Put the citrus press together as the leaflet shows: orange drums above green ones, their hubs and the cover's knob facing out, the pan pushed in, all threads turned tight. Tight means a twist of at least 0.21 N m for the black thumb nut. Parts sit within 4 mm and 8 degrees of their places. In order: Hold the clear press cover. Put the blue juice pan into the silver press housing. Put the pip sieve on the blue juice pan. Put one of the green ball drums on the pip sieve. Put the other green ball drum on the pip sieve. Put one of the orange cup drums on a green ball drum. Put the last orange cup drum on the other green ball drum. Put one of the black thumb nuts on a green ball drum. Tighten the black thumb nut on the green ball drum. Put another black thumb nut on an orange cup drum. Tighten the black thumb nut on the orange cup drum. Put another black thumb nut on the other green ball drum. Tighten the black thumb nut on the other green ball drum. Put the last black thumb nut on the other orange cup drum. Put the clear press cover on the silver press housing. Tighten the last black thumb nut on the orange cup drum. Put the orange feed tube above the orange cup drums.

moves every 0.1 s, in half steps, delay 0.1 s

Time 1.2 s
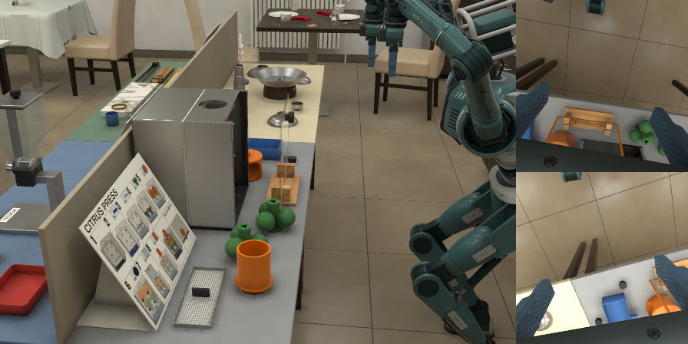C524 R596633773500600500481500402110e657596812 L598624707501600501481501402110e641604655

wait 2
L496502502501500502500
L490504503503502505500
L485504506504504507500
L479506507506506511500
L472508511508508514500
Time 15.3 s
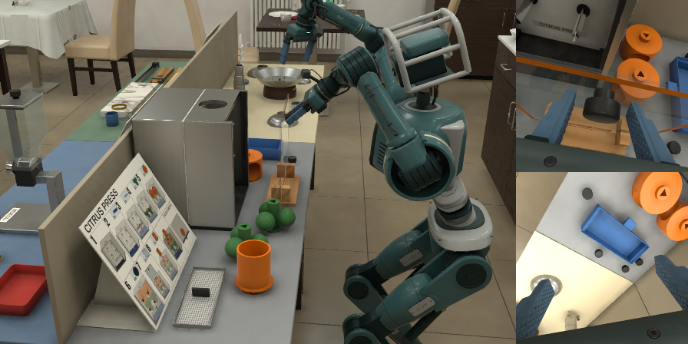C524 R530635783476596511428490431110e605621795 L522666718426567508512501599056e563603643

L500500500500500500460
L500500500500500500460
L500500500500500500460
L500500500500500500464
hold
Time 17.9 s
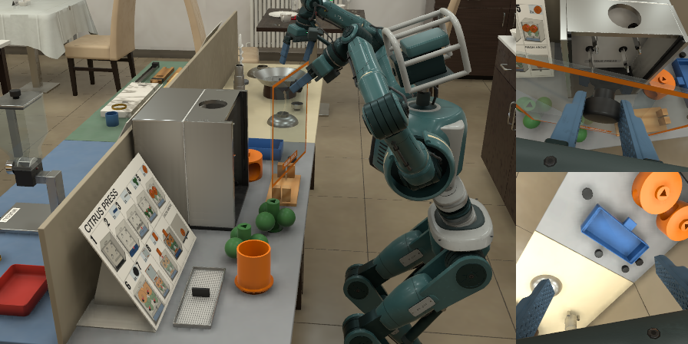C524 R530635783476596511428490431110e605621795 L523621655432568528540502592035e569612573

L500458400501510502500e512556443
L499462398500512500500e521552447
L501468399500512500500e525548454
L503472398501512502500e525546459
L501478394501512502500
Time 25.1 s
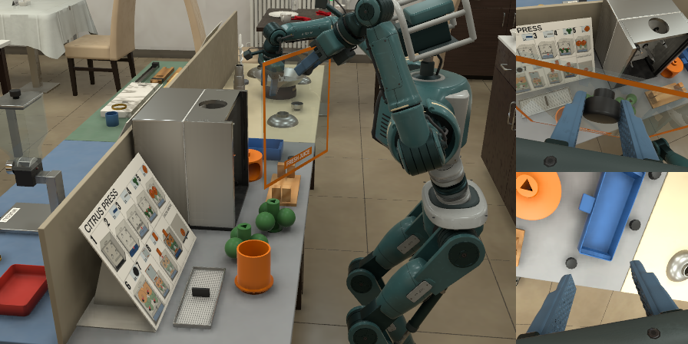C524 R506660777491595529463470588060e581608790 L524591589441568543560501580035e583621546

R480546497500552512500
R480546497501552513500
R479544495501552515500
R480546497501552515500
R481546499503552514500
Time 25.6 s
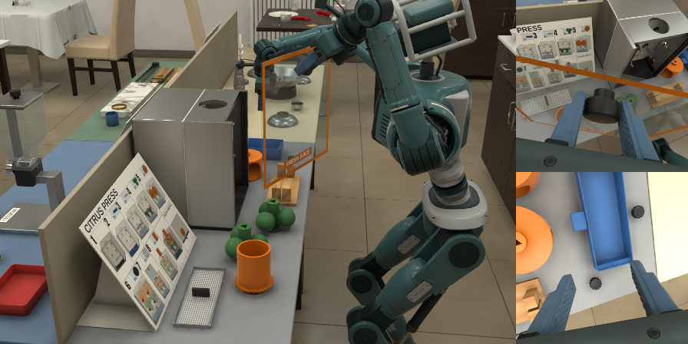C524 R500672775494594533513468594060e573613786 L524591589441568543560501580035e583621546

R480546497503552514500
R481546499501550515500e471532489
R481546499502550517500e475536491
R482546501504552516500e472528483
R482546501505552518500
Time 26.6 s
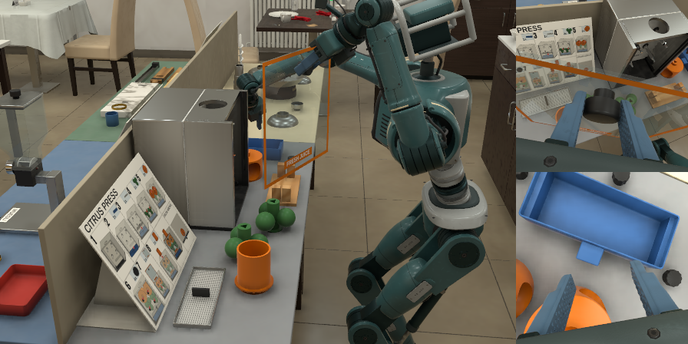C524 R490698775502591541591481536060e558627776 L524591589441568543560501580035e583621546

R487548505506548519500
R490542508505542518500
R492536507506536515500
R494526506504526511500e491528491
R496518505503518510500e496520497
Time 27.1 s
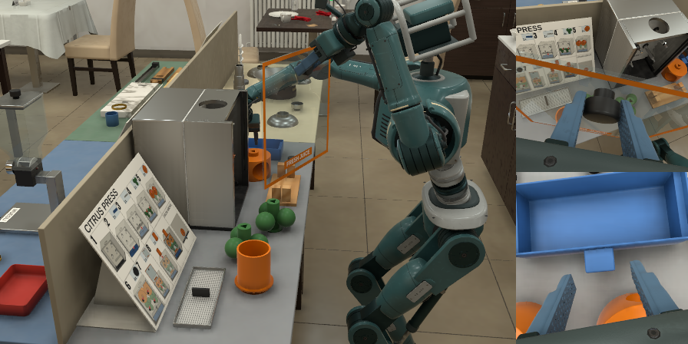C524 R487710776506589545600496494060e552635770 L524591589441568543560501580035e583621546

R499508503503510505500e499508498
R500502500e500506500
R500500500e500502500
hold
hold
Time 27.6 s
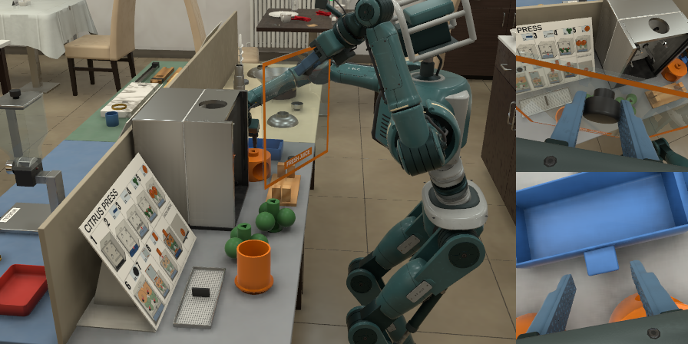C524 R486712777506588546599501485060e551638770 L524591588441568543560501580035e583621546

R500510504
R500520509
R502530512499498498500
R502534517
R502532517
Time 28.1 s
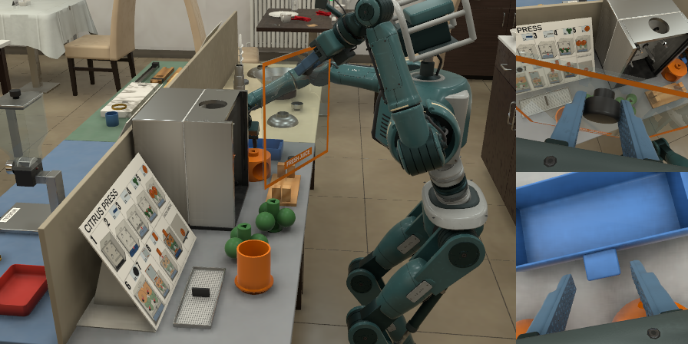C524 R486716778506589546599500486060e551641770 L524591589441568543560501580035e583621546

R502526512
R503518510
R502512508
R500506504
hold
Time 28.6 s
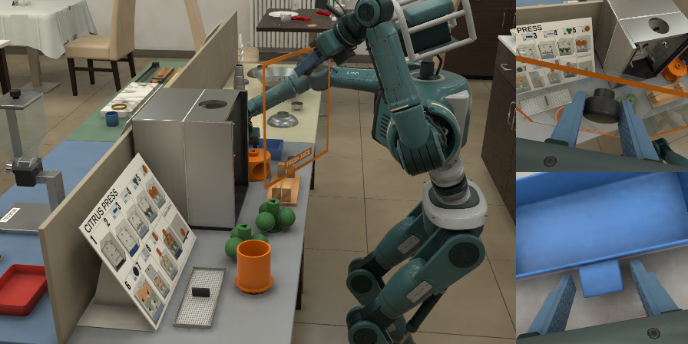C524 R487723782507589546599500486060e551644770 L524591589441568543560501580035e583621546

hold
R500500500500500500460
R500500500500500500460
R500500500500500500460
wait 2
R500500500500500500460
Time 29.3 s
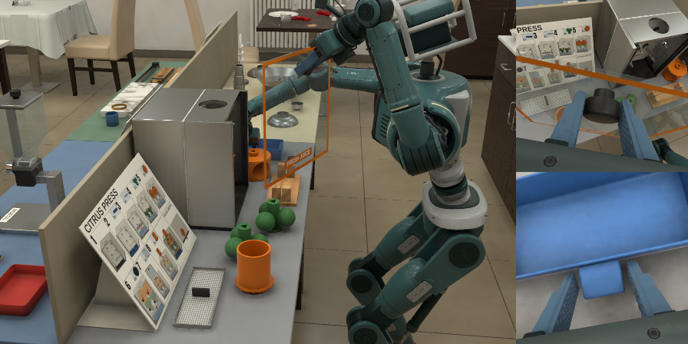C524 R487723782507589546599500486049e551645770 L524591589441568543560501580035e583621546

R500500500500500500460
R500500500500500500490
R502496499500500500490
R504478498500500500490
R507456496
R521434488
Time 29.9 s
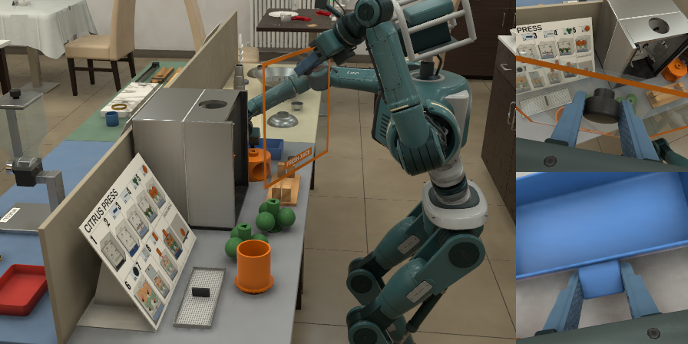C524 R487722781507589546599500486040e552644770 L524591589441568543560501580035e583621546

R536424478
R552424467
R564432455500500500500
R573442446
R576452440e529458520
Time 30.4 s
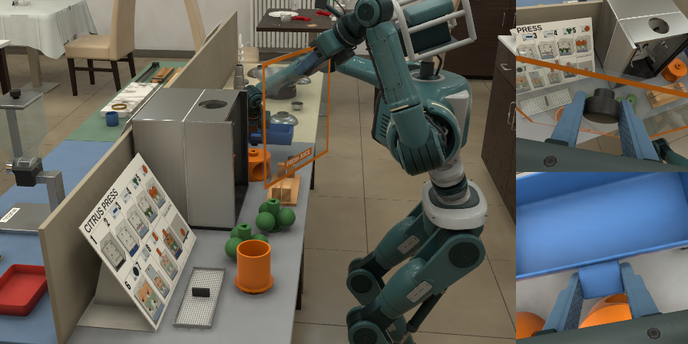C524 R498703774506589546599501486040e560630780 L524591589441568543560501580035e583621546

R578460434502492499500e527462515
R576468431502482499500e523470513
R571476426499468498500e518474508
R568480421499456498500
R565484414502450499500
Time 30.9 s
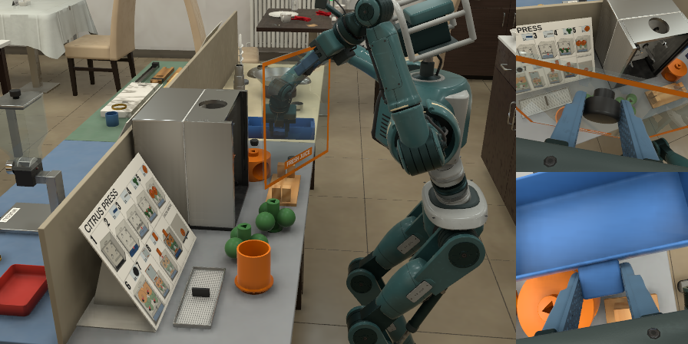C524 R518693757499589546600501500040e567620784 L524591589441568543560501580035e583621546

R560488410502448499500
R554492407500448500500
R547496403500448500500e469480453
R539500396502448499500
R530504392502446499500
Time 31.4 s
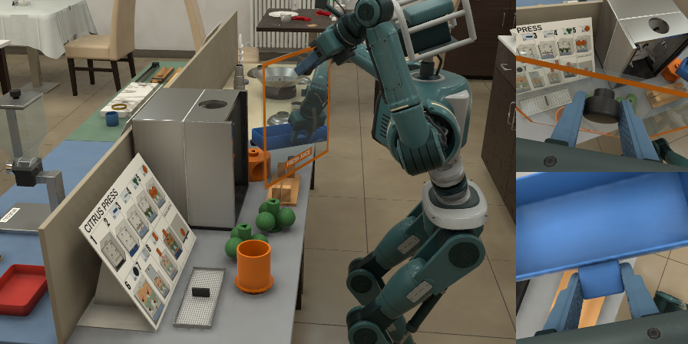C524 R534691733478588541589501547040e564615778 L524591589441568543560501580035e583621546

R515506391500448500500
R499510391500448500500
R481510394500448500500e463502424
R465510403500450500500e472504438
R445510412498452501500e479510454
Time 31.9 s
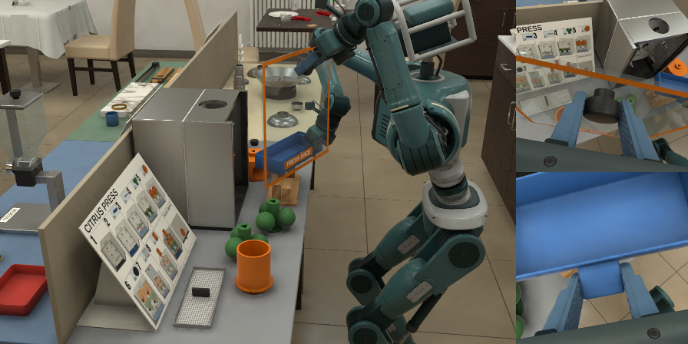C524 R536693704461588527556499583040e552614758 L524591588441568543560501580035e583621546

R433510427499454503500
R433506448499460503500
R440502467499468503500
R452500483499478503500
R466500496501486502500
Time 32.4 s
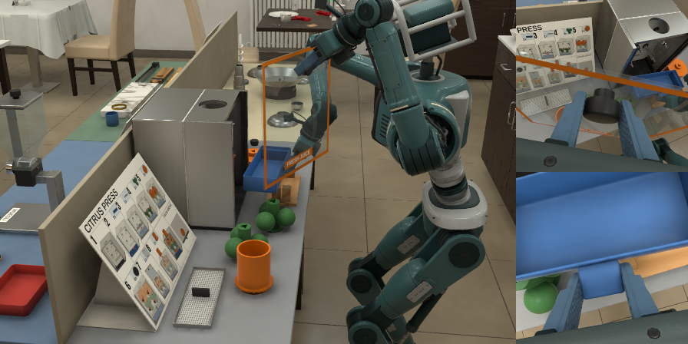C524 R521696686454588509519500598040e548618751 L524591588441568543560501580035e583621546

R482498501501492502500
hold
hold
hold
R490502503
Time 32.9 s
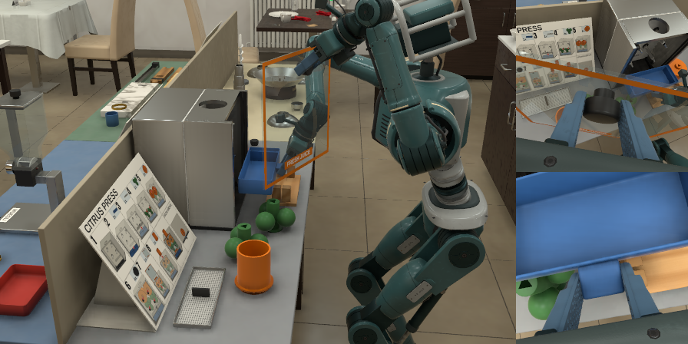C524 R516696685453588506511500599040e548619752 L524591589441568543560501580035e583621546

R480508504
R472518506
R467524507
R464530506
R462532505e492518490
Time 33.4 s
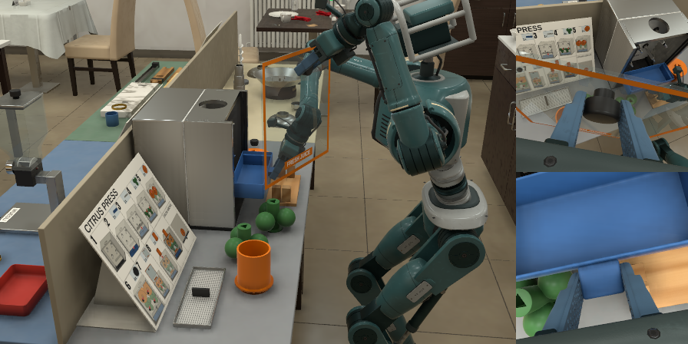C524 R509700686453588506512500599040e547622752 L524591589441568543560501580035e583621546

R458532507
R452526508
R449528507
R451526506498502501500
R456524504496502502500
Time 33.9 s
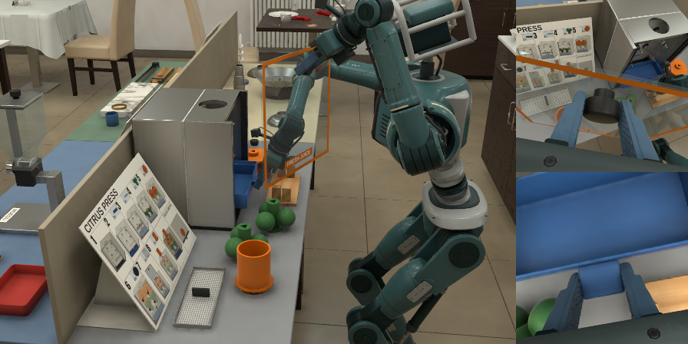C524 R496709688454588506512500599040e545629750 L524591589441568543560501580035e583621546

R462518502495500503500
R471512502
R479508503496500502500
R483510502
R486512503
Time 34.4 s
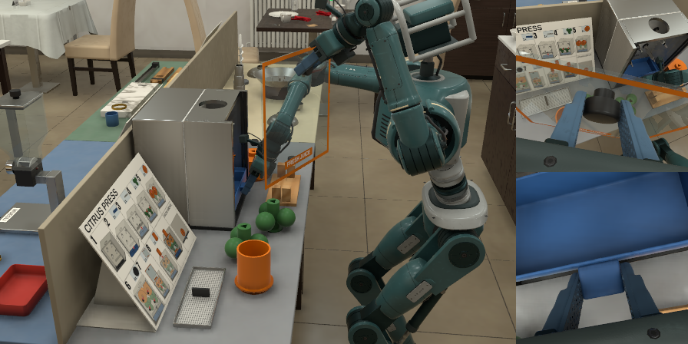C524 R488714688453588502512504599040e544634750 L524591588441568543560501580035e583621546

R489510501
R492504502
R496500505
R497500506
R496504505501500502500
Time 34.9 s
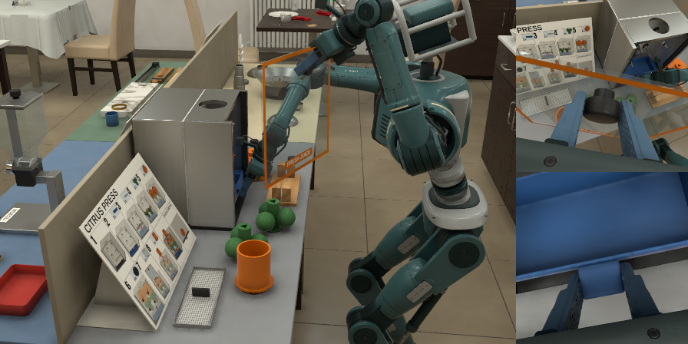C524 R485716689453588502512504599040e543636749 L524591589441568543560501580035e583621546

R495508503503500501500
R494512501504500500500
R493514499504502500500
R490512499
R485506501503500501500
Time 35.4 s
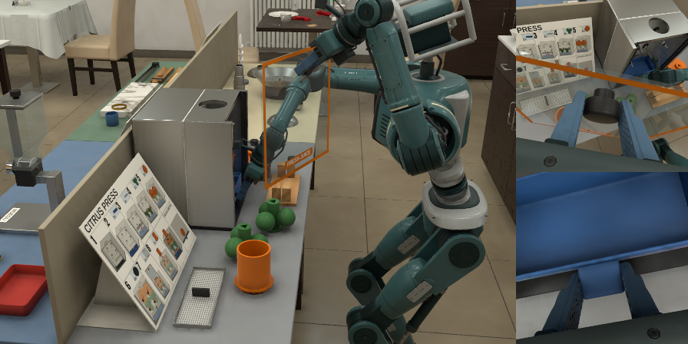C524 R484719689454588505512501599040e543638747 L524591589441568543560501580035e583621546

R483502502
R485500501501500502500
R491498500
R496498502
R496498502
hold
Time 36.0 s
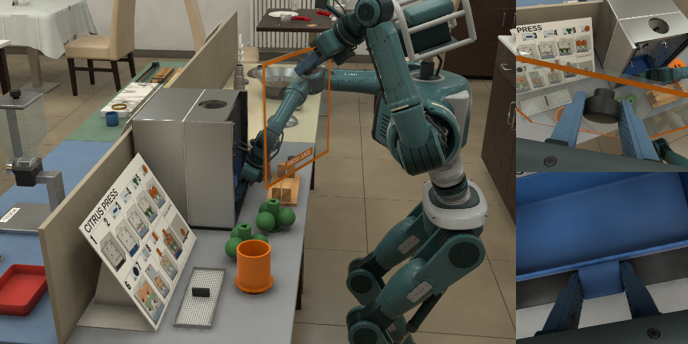C524 R481720690454588505512500599040e542640745 L524591589441568543560501580035e583621546

R500498500
hold
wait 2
R500500500500500500521
hold
hold
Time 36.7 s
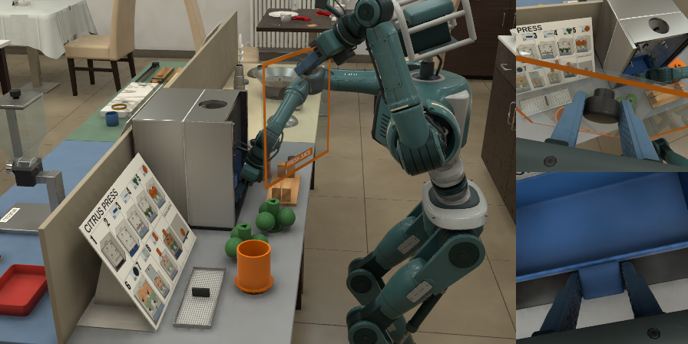C524 R480720690454589505512500599047e542640745 L524591589441568543560501580035e583621546

hold
R501500502
R507484501
R515466499
R527450492
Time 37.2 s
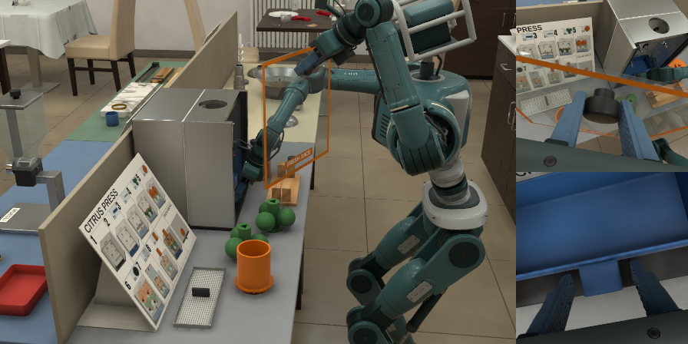C524 R481717690454588506512500599061e542639746 L524591589441568543560501580035e583621546

R536444487
R544446476
R551452465
R559454454500500500500
R559456449e502466474
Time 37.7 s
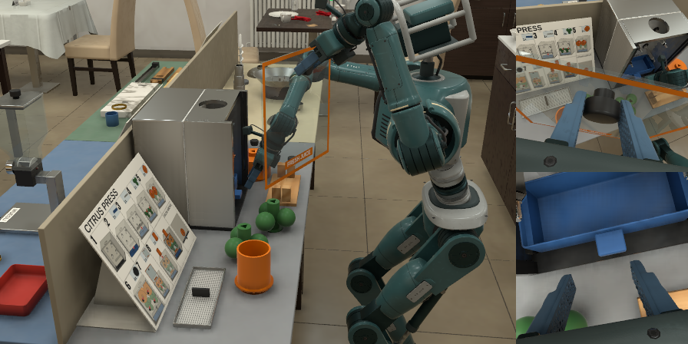C524 R493704683453588506512500599061e544630747 L524591589441568543560501580035e583621546

R552460453e502466471
R547468461
R537474468
R525482479
R514490488
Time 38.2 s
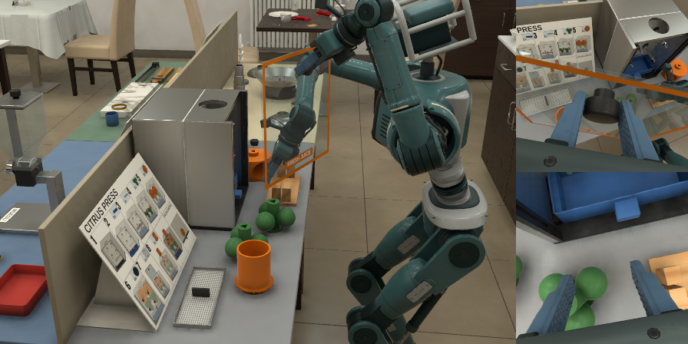C524 R506695673453588506512500599061e544622741 L524591588441568543560501580035e583621546

hold
hold
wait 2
B500502500
B501505500
B501509500
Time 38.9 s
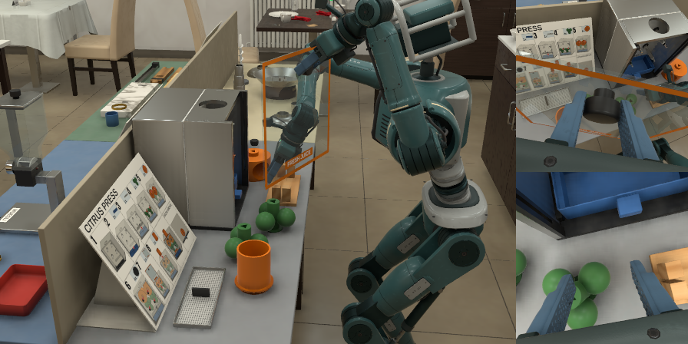C524 R507694671453588506512500599061e544622739 L524591588441568543560501580035e583621545

B501512500
B501514500
B502517500
B502520500
B503522500
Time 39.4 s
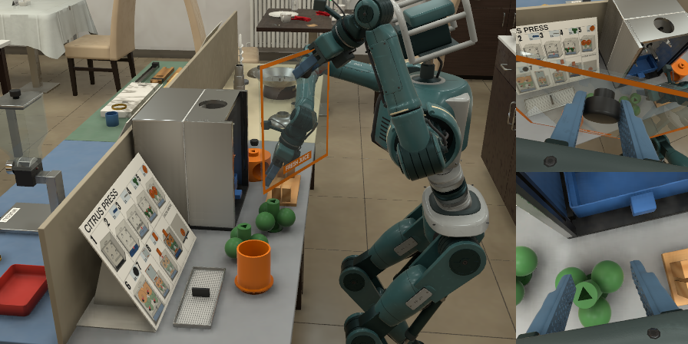C524 R505694665453588506512500599061e543622733 L523591582441568543560501580035e582621539

B503525500
B503527500
B503529500
B503531501
B504533501
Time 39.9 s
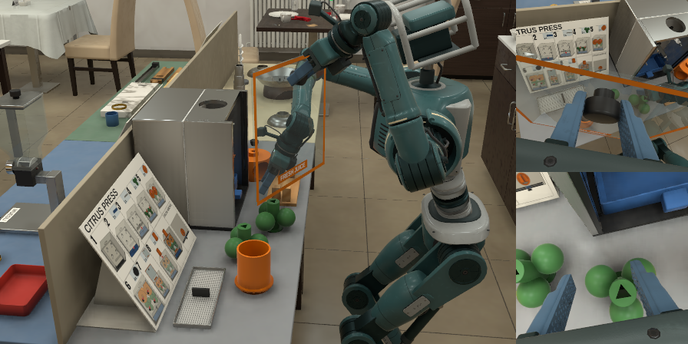C524 R502694651453588506512500599061e539622719 L519591568441568543560501580035e578621525

B504534500
B504536500
B504537500
B504538500
B504539500
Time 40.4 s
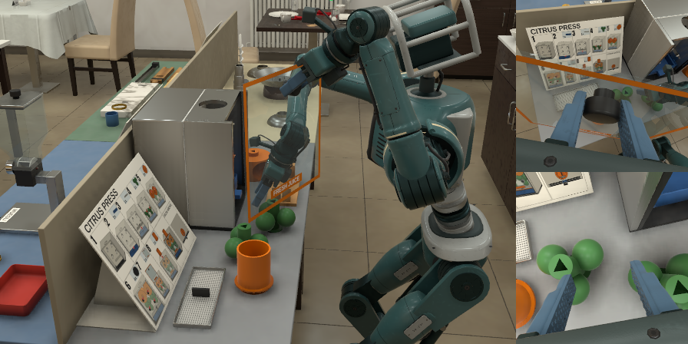C524 R497694632453588506512500599061e535622700 L515591549441568543560501580035e574621506

B504540500
B505540500
B505539500
B504539501
B504539501
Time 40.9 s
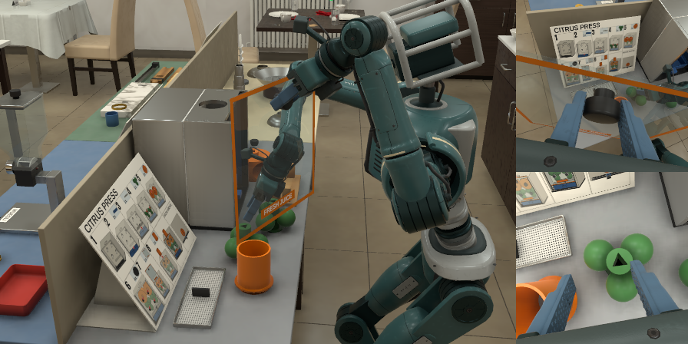C524 R492694611453588506512500599061e530622679 L510591528441568543560501580035e569621485

R502498499 B504538500
B504536500
B504535500
B504534500
B504533500
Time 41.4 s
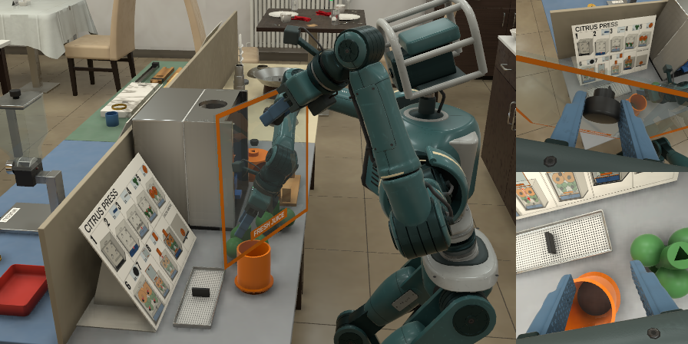C524 R488694591453588506511500599061e525622659 L505591508441568543560501580035e564621465

B503531500
B503529500
B503526500
B503524500
B502521500
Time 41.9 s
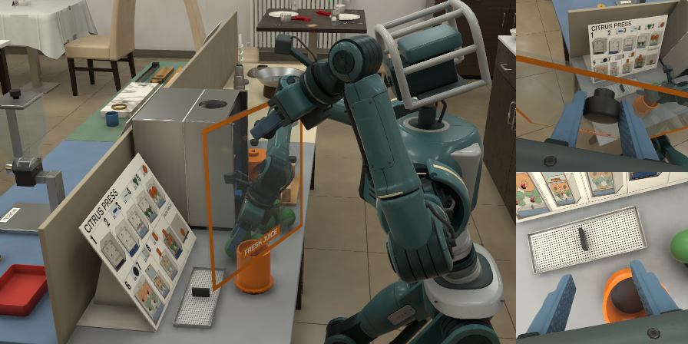C524 R484694575453588506511500599061e521621643 L501591492441568543560501580035e560621449

B502519500
B502516501
B501513501
B501510500
B501507500
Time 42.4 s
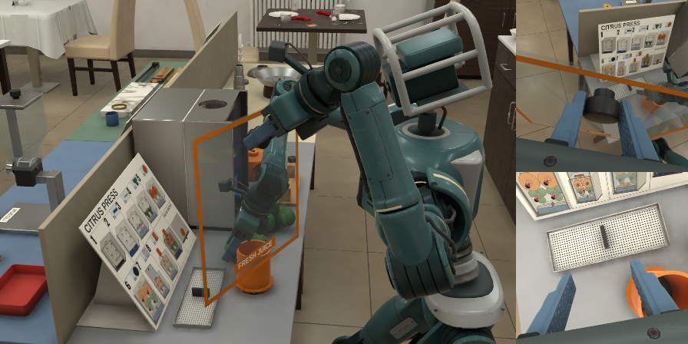C524 R481694565453588506511500599061e519622633 L499591482441568543559501580035e558621440

B501505500
hold
hold
hold
hold
